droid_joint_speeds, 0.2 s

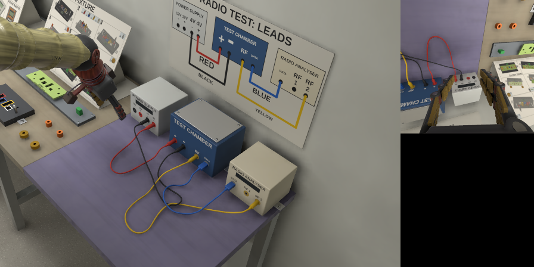R joints -29 4 29 88 0 31 26, 627 329 162, 41 22 -88, -10 97 20, 70. Torso joints 64. Camera 100 -492 918, 56 50 -66, 72 -69 9

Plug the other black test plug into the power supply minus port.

[0.00, -0.03, 0.02, 0.03, 0.03, -0.06, -0.02, 0.47, 0.000]
